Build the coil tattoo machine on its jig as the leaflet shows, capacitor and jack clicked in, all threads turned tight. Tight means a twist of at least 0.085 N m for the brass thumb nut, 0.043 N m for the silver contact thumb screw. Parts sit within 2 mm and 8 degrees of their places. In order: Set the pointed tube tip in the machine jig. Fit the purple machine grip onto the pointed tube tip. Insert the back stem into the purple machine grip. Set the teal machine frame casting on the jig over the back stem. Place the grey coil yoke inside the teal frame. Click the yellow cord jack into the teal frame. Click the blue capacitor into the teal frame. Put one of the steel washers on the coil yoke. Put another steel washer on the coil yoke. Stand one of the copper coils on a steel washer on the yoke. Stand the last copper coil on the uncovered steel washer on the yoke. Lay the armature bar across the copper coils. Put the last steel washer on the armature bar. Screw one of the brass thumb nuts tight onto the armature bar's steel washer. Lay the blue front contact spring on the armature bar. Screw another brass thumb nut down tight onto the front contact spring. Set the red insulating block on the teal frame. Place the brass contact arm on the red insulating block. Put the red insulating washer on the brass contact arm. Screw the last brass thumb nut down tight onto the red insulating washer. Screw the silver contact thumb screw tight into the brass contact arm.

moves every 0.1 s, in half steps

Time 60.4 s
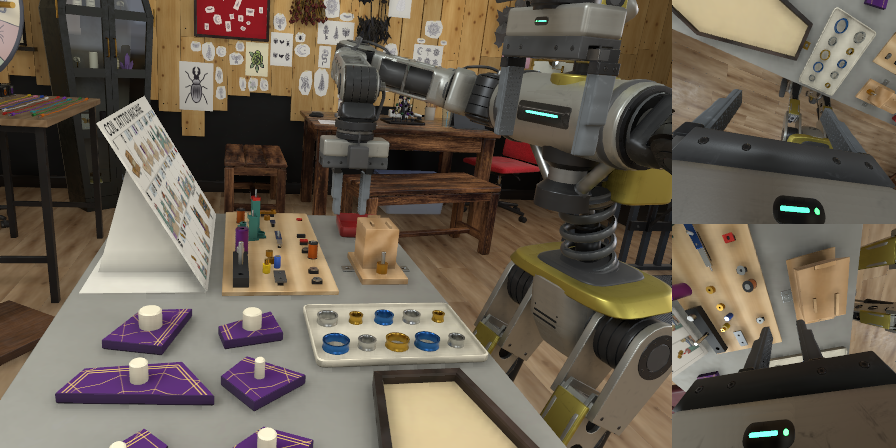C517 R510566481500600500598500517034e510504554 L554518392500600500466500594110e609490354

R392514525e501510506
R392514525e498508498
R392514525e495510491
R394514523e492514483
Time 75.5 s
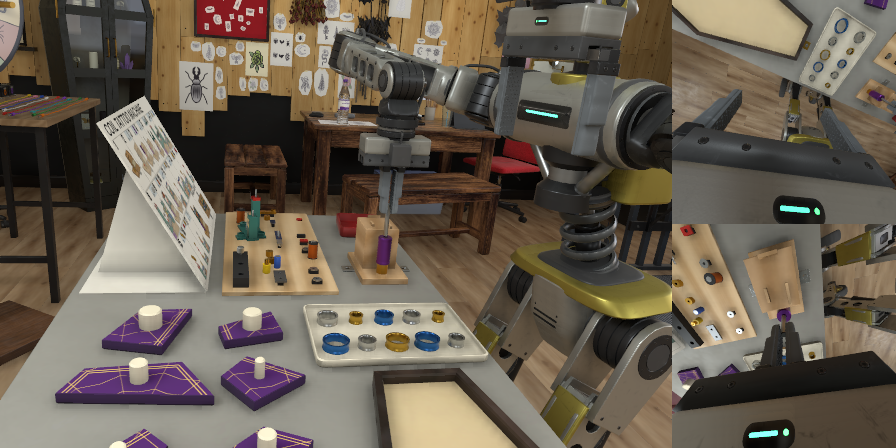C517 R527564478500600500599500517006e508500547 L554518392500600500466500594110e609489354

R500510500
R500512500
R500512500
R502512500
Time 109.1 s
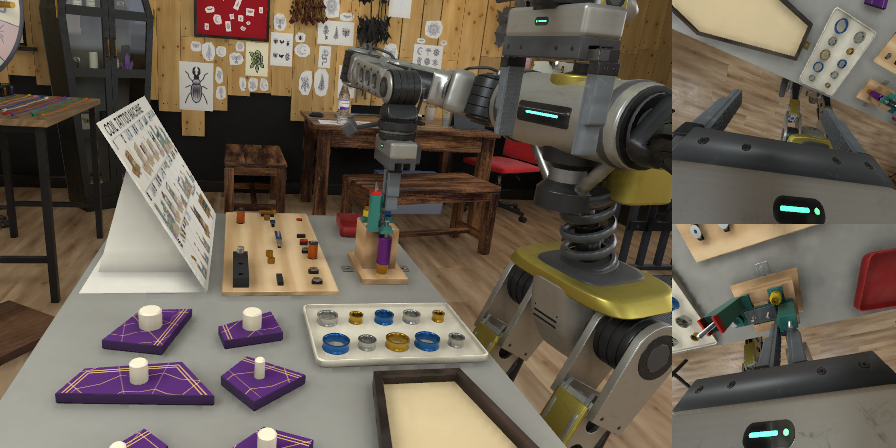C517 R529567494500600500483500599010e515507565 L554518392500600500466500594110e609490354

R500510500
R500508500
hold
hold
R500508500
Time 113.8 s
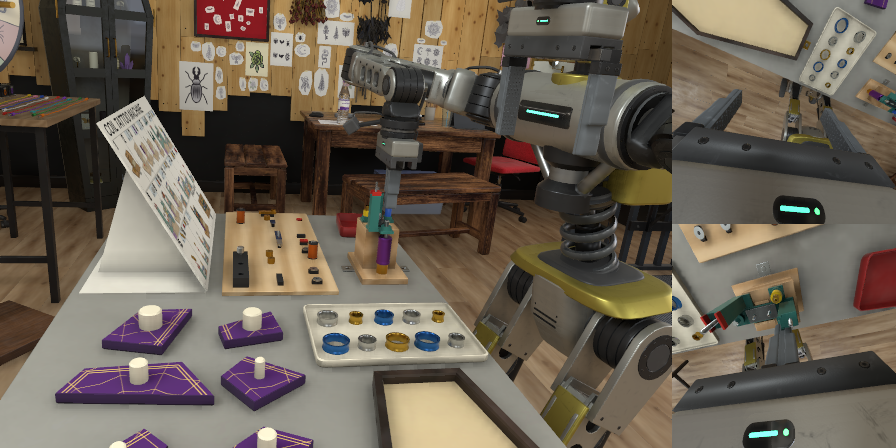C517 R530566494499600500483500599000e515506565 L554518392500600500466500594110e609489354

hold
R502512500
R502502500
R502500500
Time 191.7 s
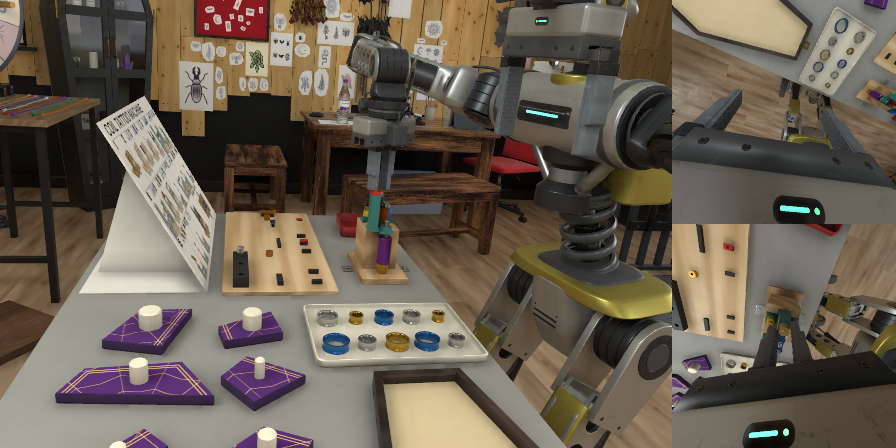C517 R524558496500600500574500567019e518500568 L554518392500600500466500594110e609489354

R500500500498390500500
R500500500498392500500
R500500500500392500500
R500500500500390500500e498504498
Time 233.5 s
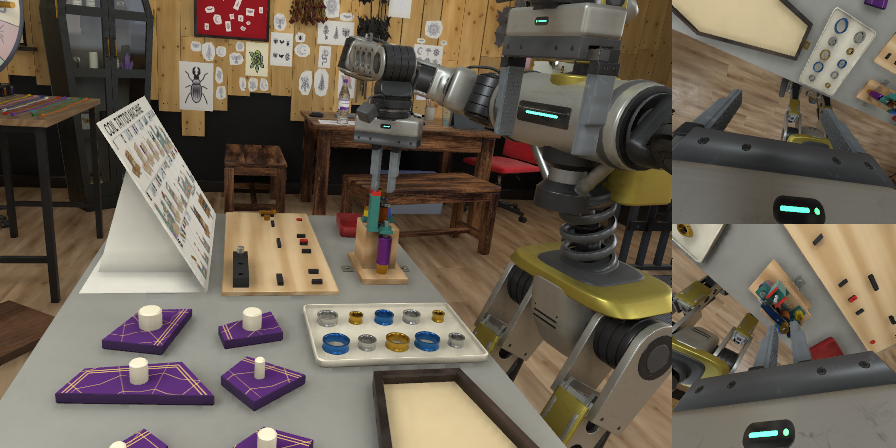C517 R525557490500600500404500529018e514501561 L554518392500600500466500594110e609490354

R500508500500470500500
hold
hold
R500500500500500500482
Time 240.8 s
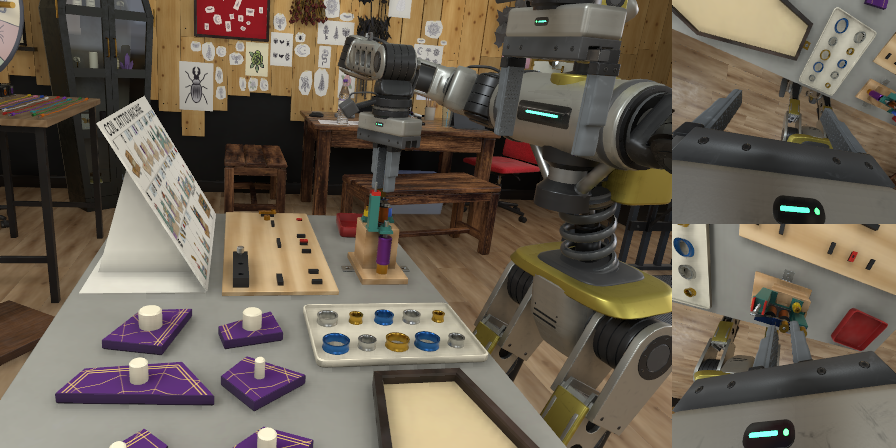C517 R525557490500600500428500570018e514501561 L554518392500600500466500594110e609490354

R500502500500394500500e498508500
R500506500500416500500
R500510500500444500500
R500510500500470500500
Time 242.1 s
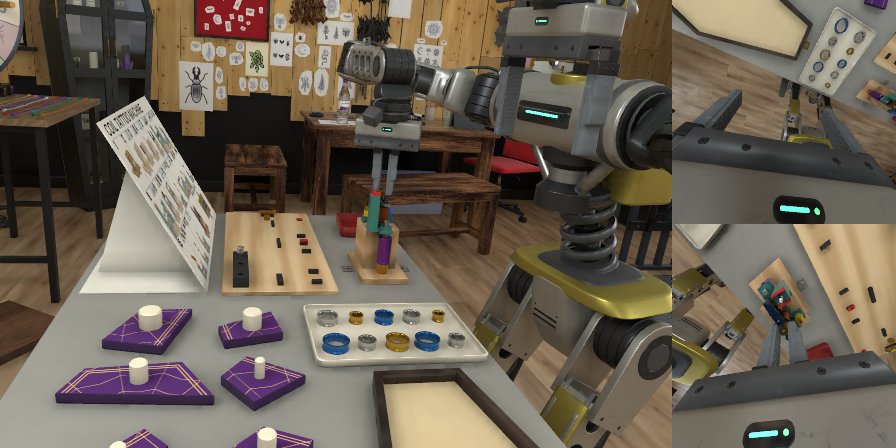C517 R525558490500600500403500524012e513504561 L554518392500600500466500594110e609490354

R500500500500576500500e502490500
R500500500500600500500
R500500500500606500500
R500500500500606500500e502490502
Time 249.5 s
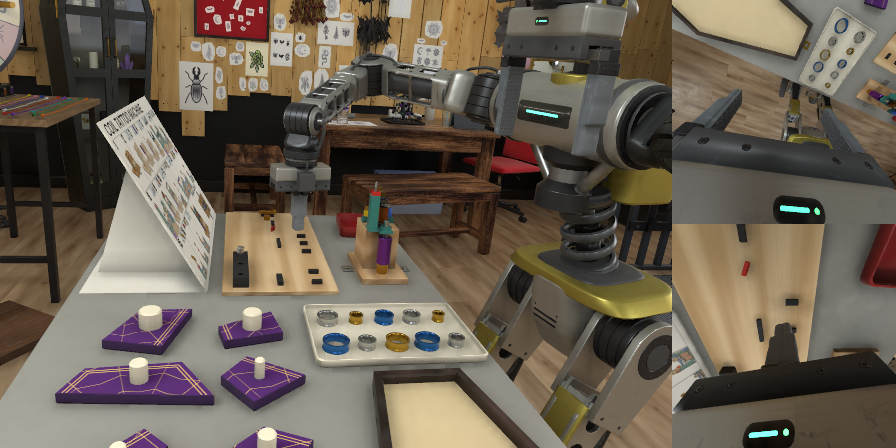C517 R486585514500600500590500543000e521510574 L554518392500600500466500594110e609489354

R448492550500434500500e510496511
R445490552500432500500e507492507
R447490552500434502500
R455496542500440500500
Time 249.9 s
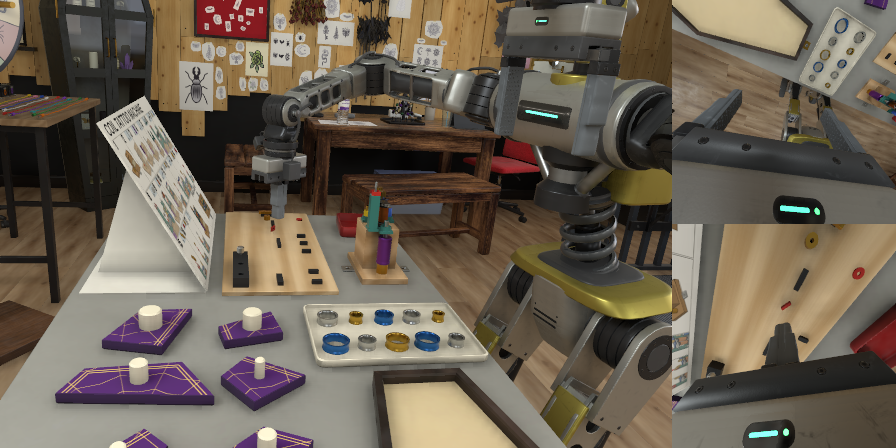C517 R474583525500600500560500580000e522510576 L554518392500600500466500594110e609490354

R468502531500450500500
R480506519500466500500
R491512509502480502500
R496512503502488502500
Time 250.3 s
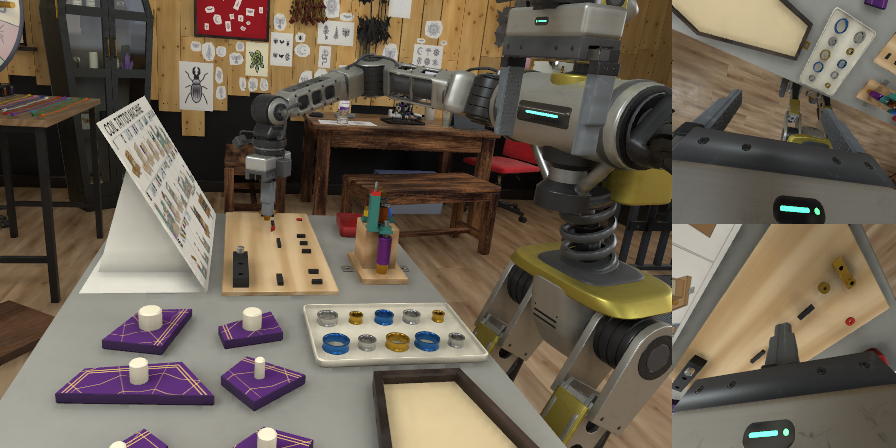C517 R469584530501600499538500593000e522511575 L554518392500600500466500594110e609490354

R498508500500492500500
hold
hold
hold
R502510500
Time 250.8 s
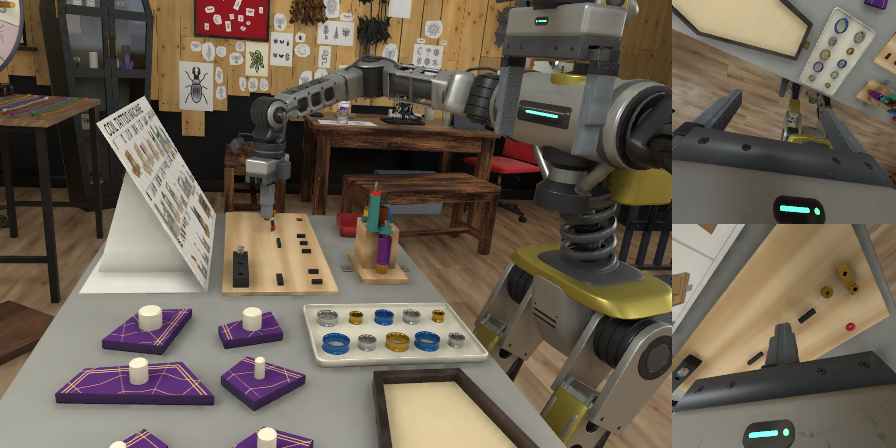C517 R469586530500600500533500594000e522511575 L554518392500600500466500594110e609490354

R502518500
R500522500
R498520500
R500514500
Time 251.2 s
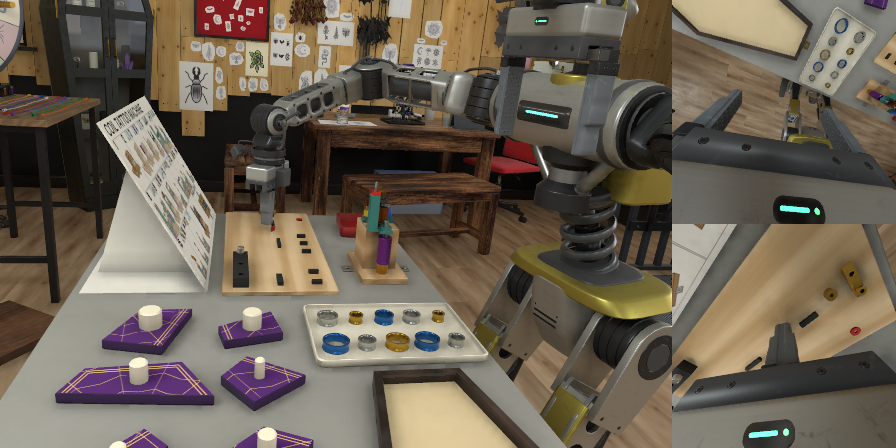C517 R469590530500600500533500594000e521513575 L554518392500600500466500594110e609490354

R504508499
R506502499
R506500499
R508498497
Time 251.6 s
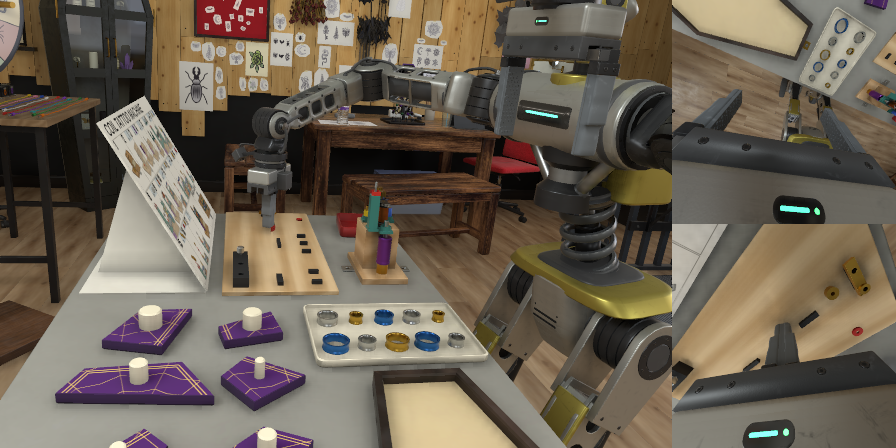C517 R470591530500600500533500594000e521513575 L554518392500600500466500594110e609490354

R509496495
R510494497
R510492497500500500525
R512488496
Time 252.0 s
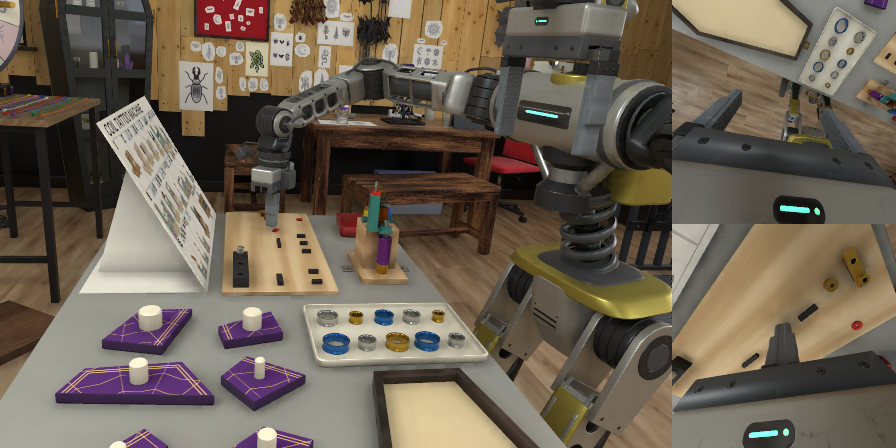C517 R472590529500600500533500594000e522513576 L554518392500600500466500594110e609490354

R512484496
R510486497
R508490497
hold
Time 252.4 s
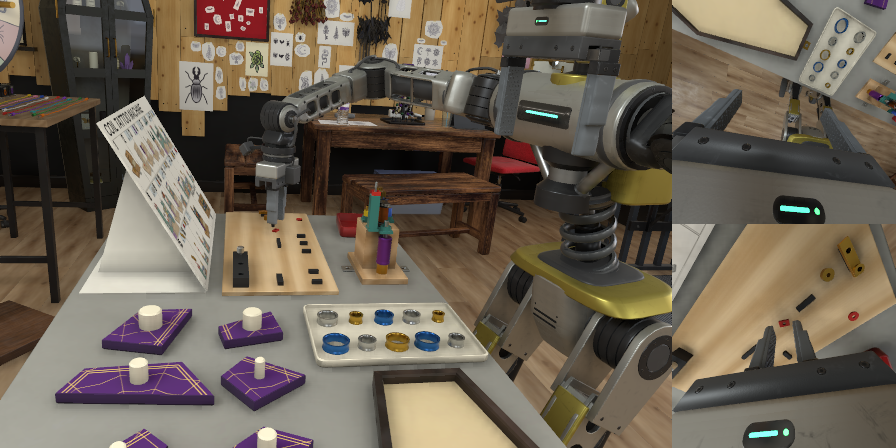C517 R474587528500600500533500594025e523512577 L554518392500600500466500594110e609490354

R502498500
hold
hold
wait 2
R498512500
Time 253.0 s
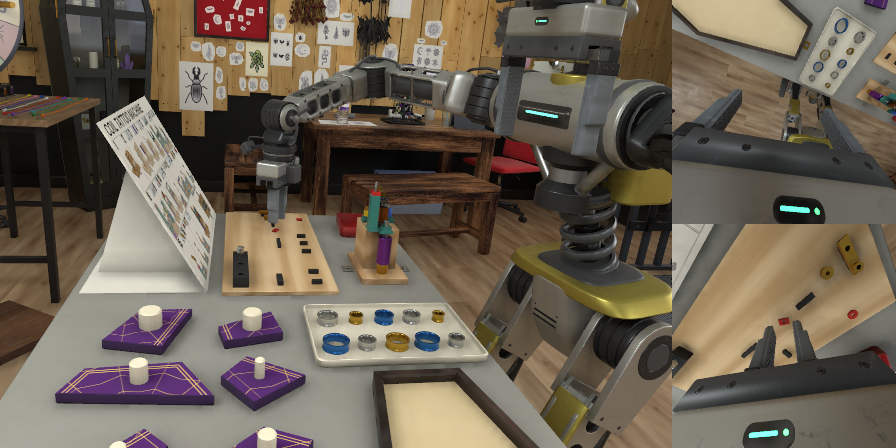C517 R474587528500600500533500594025e523512577 L554518392500600500466500594110e609490354

R498524500
R500528500
R500522500
R500512500
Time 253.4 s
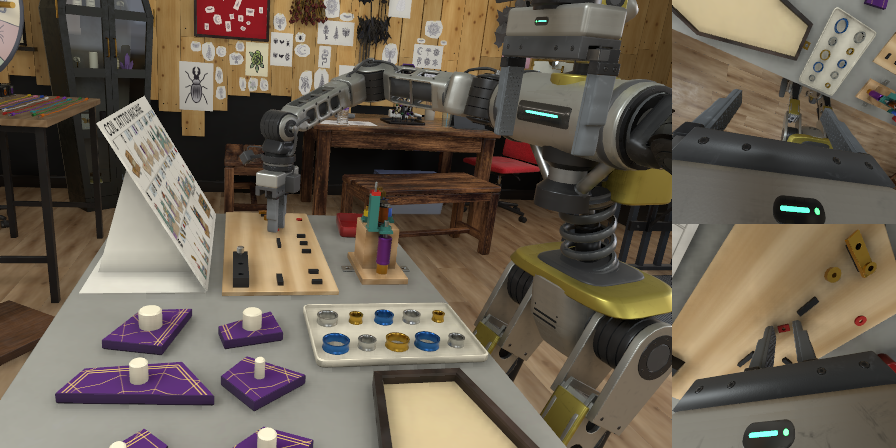C517 R474592528500600500533500594025e523513576 L554518392500600500466500594110e609490354

R498504500
hold
R500500500500500500475
hold
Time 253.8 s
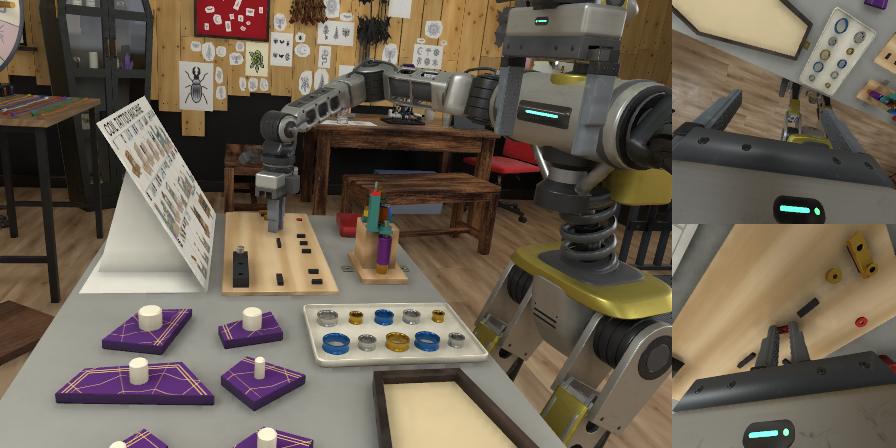C517 R474592528500600500533500594015e522514576 L554518392500600500466500594110e609490354

hold
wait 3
R503480495500504500500
R509462491500510500500
R518460481500516500500e505482503
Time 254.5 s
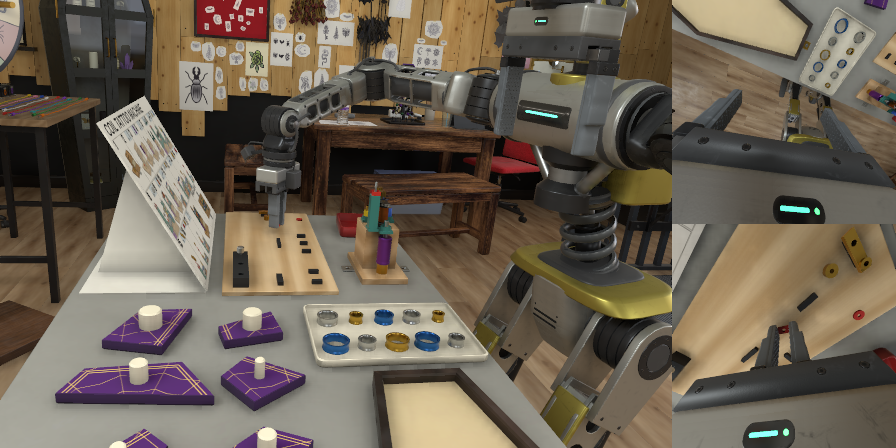C517 R475589527500600500535500594015e523512577 L554518392500600500466500594110e609490354

R528466472500522500500e502480500
R542460456500530500500
R555452442500534500500
R560446437500536500500
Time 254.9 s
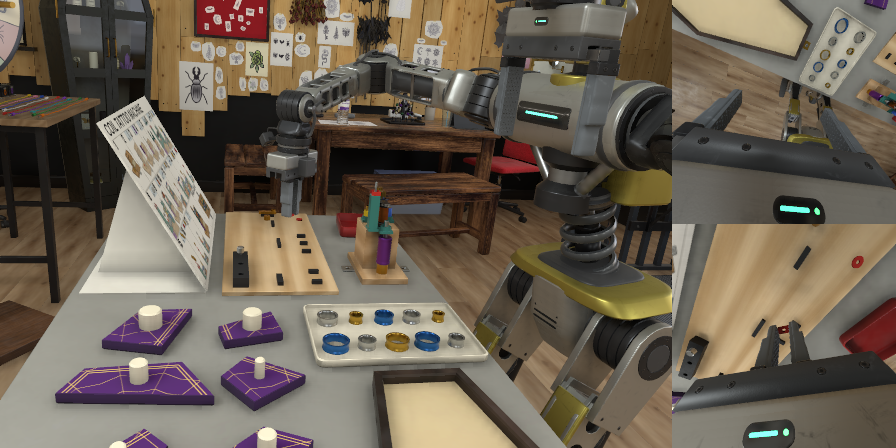C517 R484579518499600500555500584015e523508577 L554518392500600500466500594110e609490354

R560444437500538498500
R560444435500540498500
R560446435500538498500
R560446437500538498500
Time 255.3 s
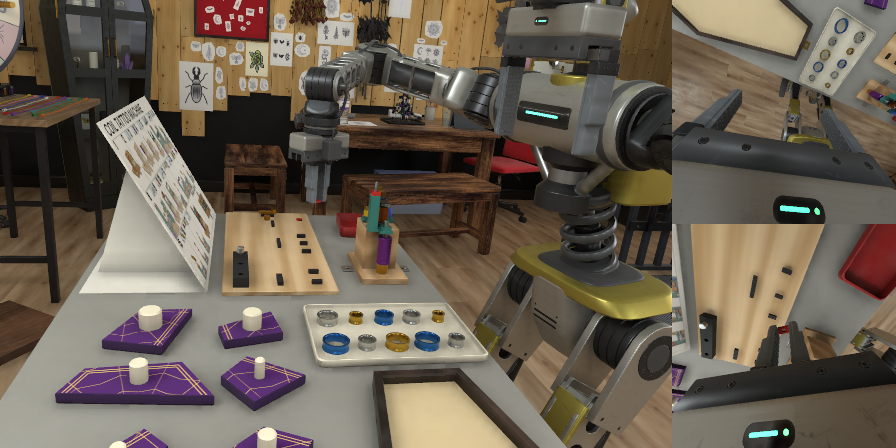C517 R497567504500600500576500565015e520503572 L554518392500600500466500594110e609490354

R560444437500540500500e482456460
R562444435500540500500
R560446435500538500500
R558446437500536498500
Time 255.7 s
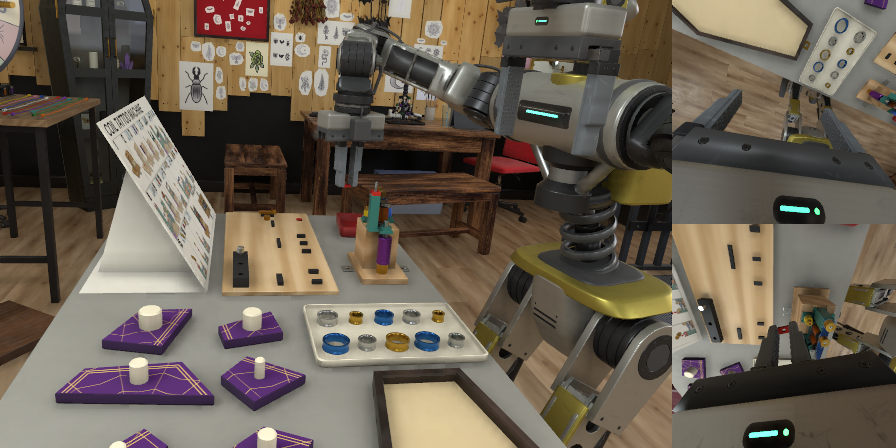C517 R510555491499600500591500541015e516494562 L554518392500600500466500594110e609489354

R557448442500536498500
R544462454498532500500
R530478468498524500500
R518496481500516498500
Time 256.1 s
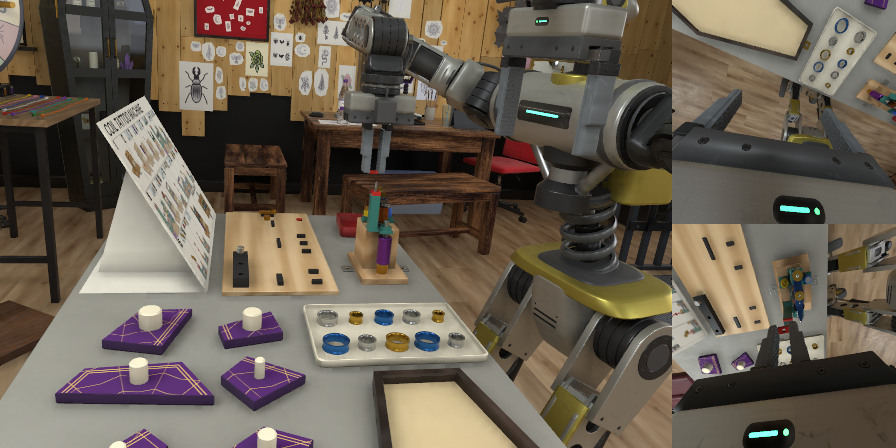C517 R519547481499600500598501521015e515487553 L554518392500600500466500594110e609489354

R509510491500510498500
R503514495500506500500
R500510500
hold
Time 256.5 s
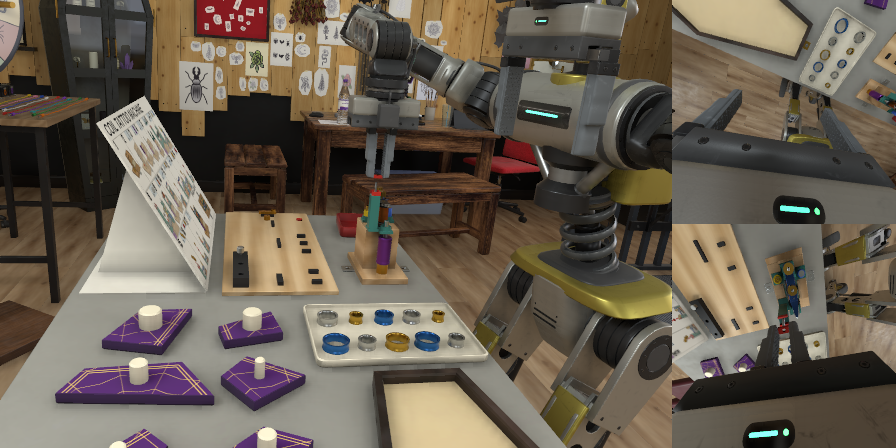C517 R521548479500600500599500514015e514487551 L554518392500600500466500594110e609489354

hold
hold
R500502500
R500508500
R500512500
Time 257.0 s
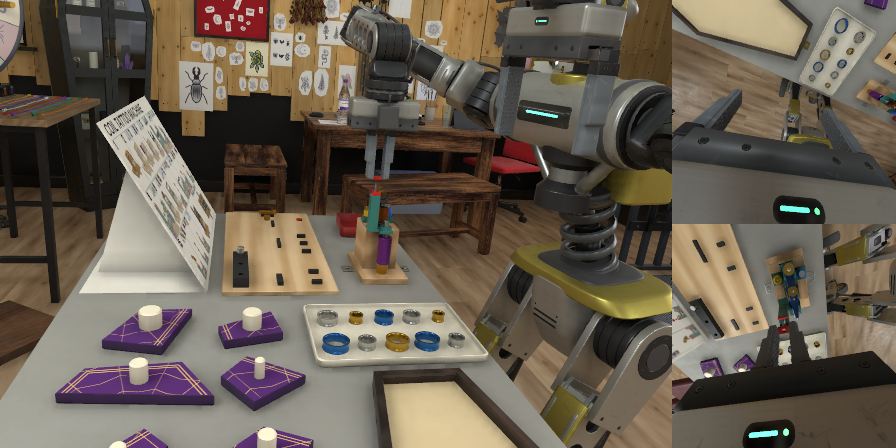C517 R521549479500600500599500514015e514487551 L554518392500600500466500594110e609489354

R498512500
R500510500e500498500
R500512500e500498500
R500512500
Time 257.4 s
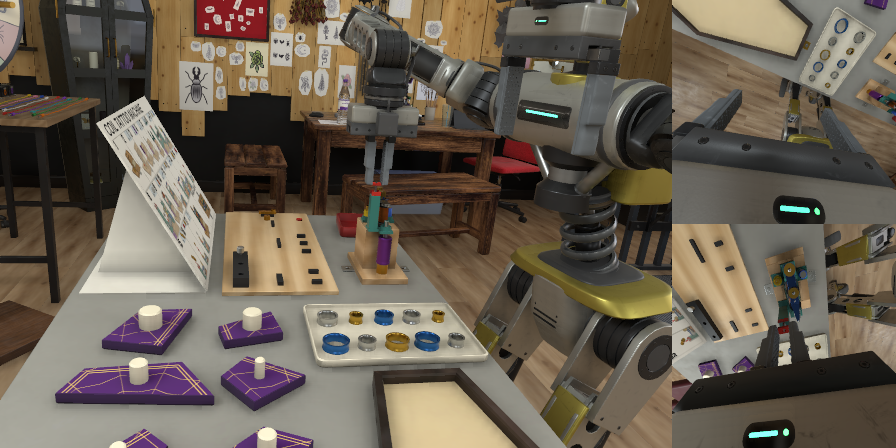C517 R521552479500600500599500514015e514487551 L554518392500600500466500594110e609489354

R500512500
R500510500
R500510500
hold
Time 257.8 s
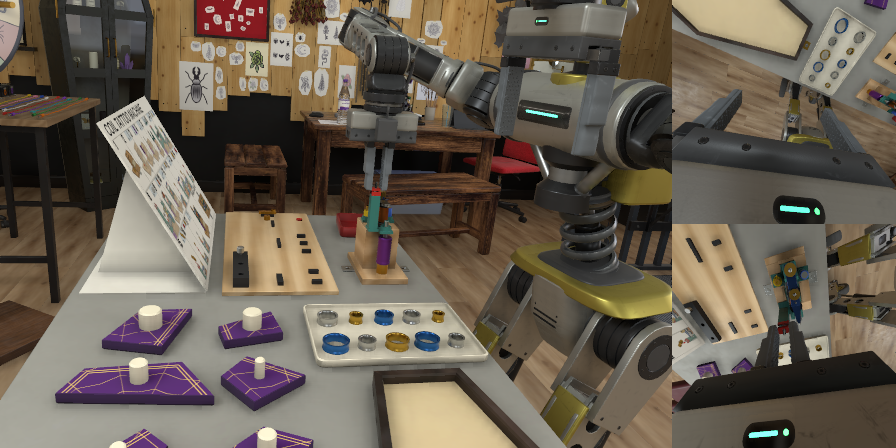C517 R521554479500600500599500514015e513488550 L554518392500600500466500594110e609489354

hold
hold
R500500500500500500510
R500500500500500500505
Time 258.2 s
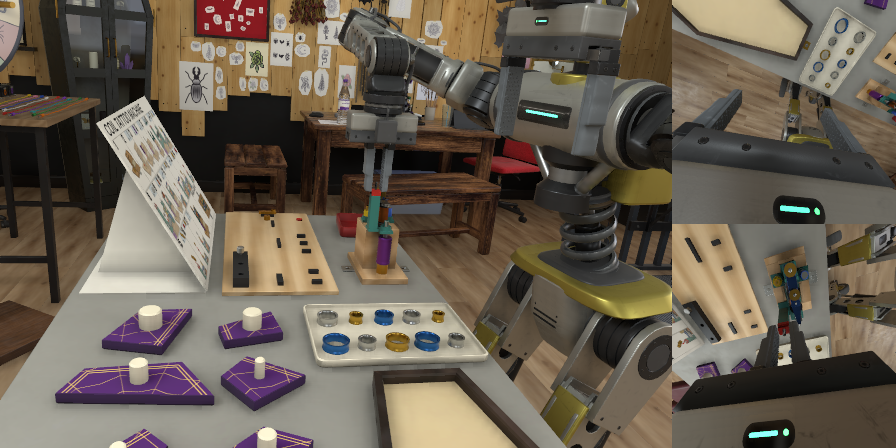C517 R521555479500600500599500514025e513489550 L554518392500600500466500594110e609489354

hold
hold
hold
hold
R500482500
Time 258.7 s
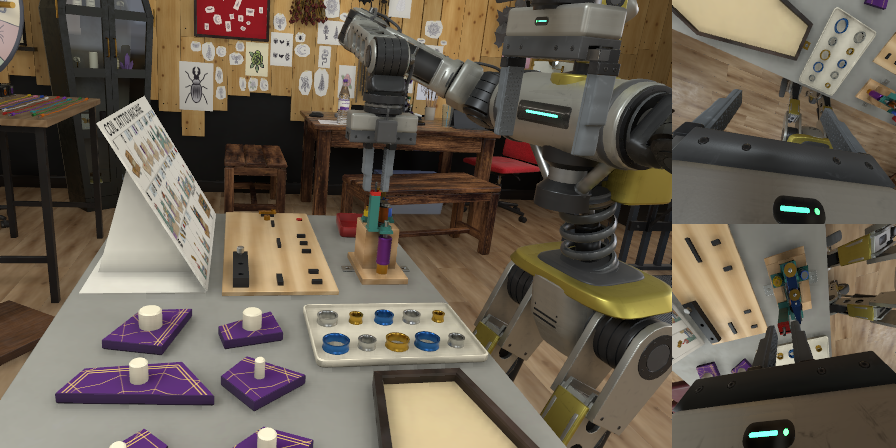C517 R521554479500600500599500514020e513489550 L554518392500600500466500594110e609489354

R500464500500498500500
R493462509500490500500
R487474520500480500500
R473498540500470500500
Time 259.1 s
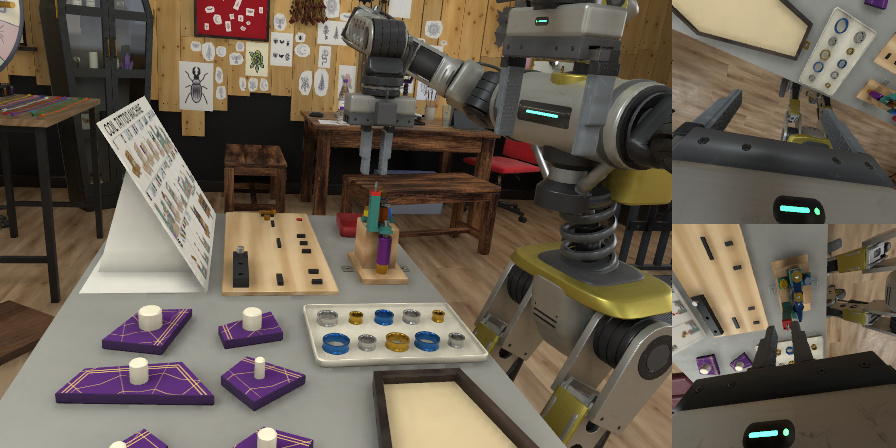C517 R519548481500600500598500522020e515487553 L554518392500600500466500594110e609489354

R461518556500464500500
R453532571500460500500e522538570
R448536580500456500500
R447538582500452500500
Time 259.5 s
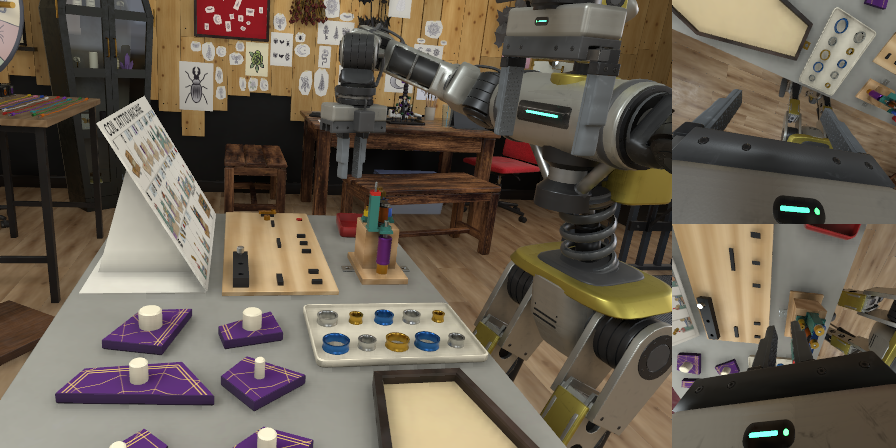C517 R508554498500600500585500553020e519496567 L554518392500600500466500594110e609490354

R445538582500452500500
R445538582500452502500
R445538582500452502500
R445536582502452500500
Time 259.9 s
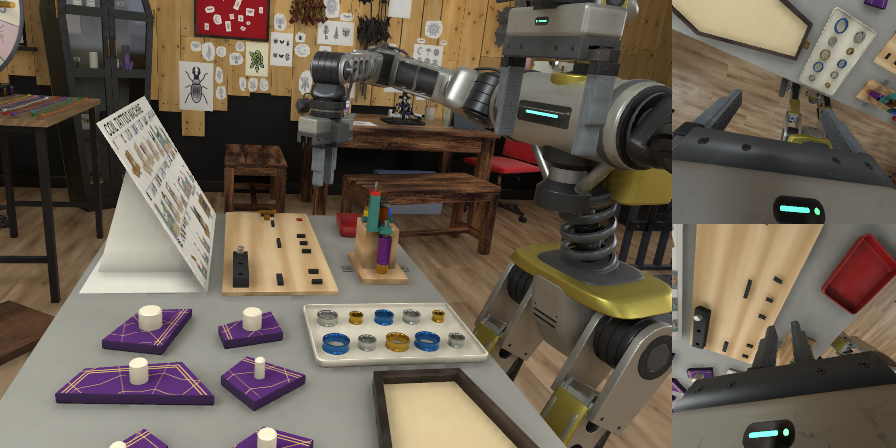C517 R498562513500600499564501576020e527505580 L554518392500600500466500594110e609490354

R446536580502452500500
R446538580500450502500e530516528
R445538582500450502500
R445536582500452502500
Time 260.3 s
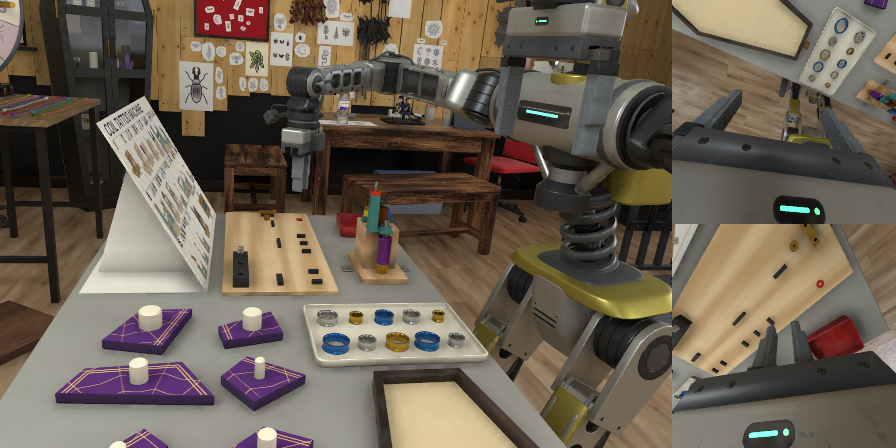C517 R484571533500600500529500596020e533510586 L554518392500600500466500594110e609490354

R447538582500452500500
R446536578500452500500
R450534574500454502500
R460528558500462502500
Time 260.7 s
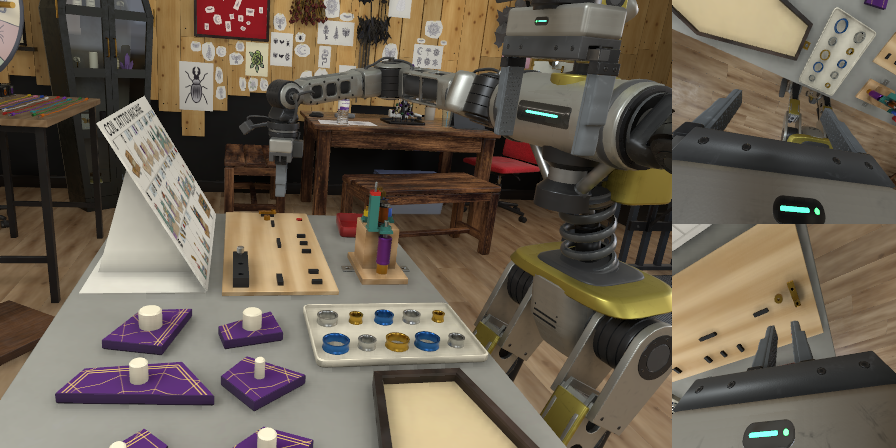C517 R473578550500600499496501600020e534513587 L554518392500600500466500594110e609490354

R472524542502470502500
R485520522502480502500
R493518509500490500500
R496512503500494500500
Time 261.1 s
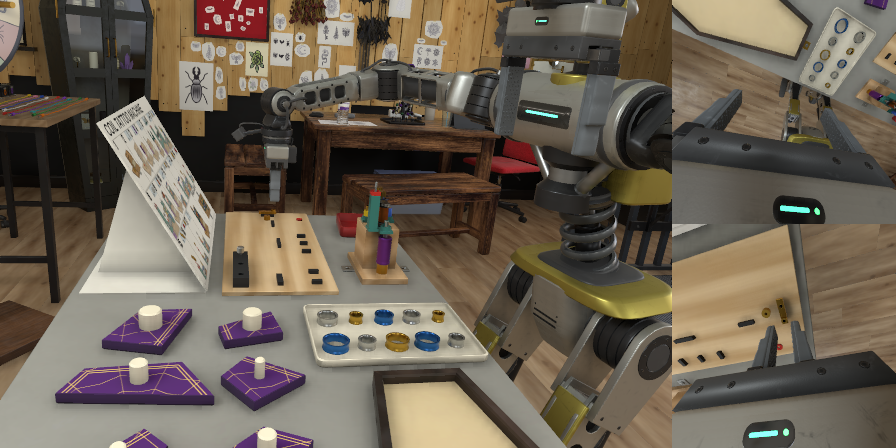C517 R470583554500600500483500599020e533513587 L554518392500600500466500594110e609490354

R500508500
R500504500
hold
hold
hold
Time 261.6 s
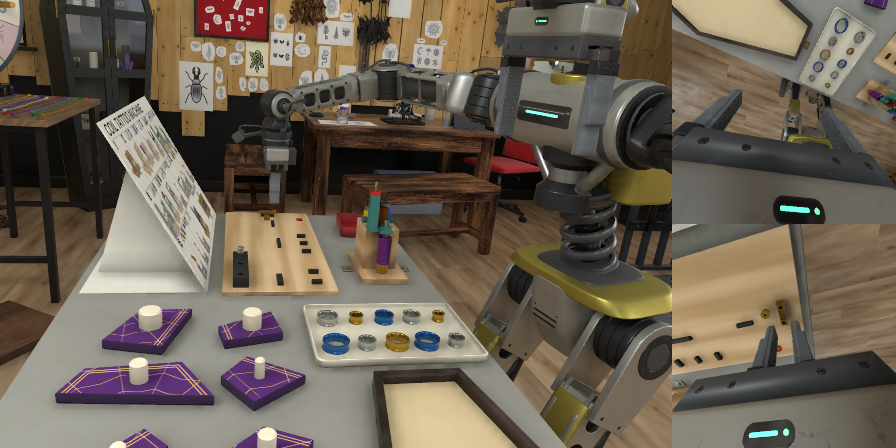C517 R470583555500600500482500598020e533514586 L554518392500600500466500594110e609489354

R500514500
R500530500
R502536500
R500530500
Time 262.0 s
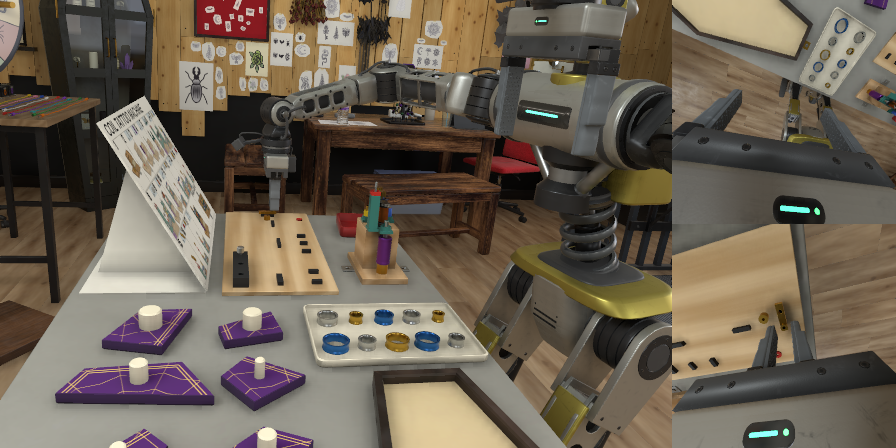C517 R470588554500600500482500598020e532515586 L554518392500600500466500594110e609490354

R500518500
hold
hold
R500498500500500500480
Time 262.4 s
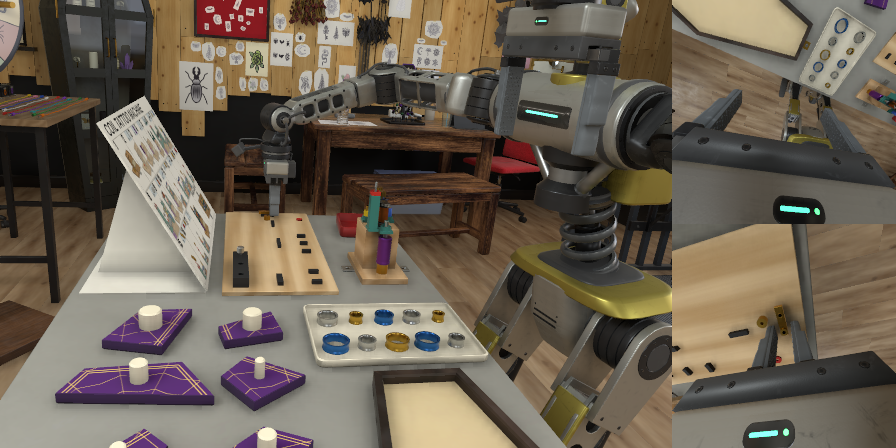C517 R470591554500600500482500598020e532515586 L554518392500600500466500594110e609489354

hold
R500500500
hold
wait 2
R507478491
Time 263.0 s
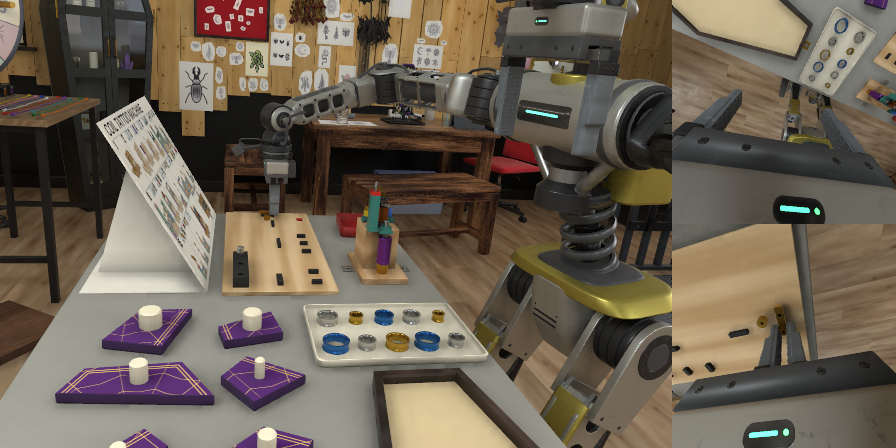C517 R471590554500600500482500598009e532515586 L554518392500600500466500594110e609489354

R515458480e511488507
R532452455e511482507
R550456435500502500500e509490507
R558456423e507496505
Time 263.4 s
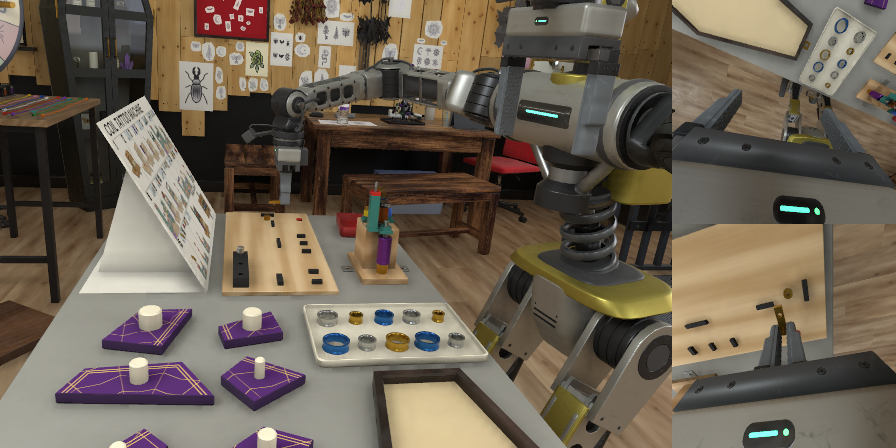C517 R479580543499600500483500599009e534513587 L554518392500600500466500594110e609489354

R558458423e497492496
R558458421e493486495
R558458421
R558456421500502498500
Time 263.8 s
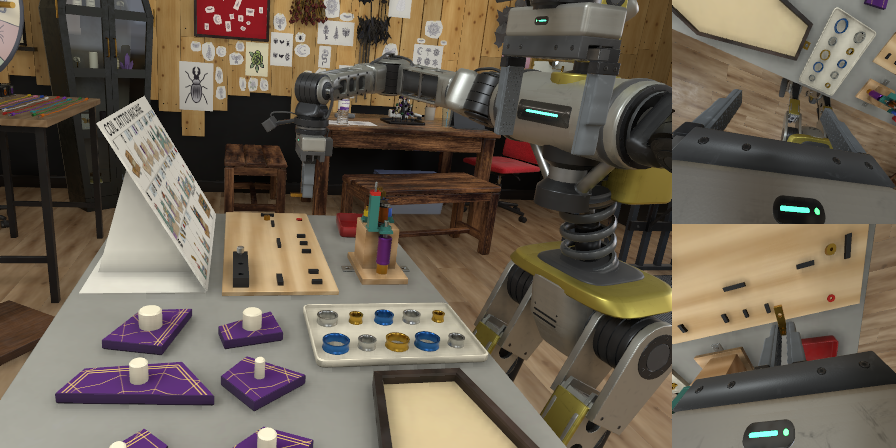C517 R490572529499600500483499599009e533510586 L554518392500600500466500594110e609489354

R558458421
R558458421
R558458423e467468462
R558456423e466462456
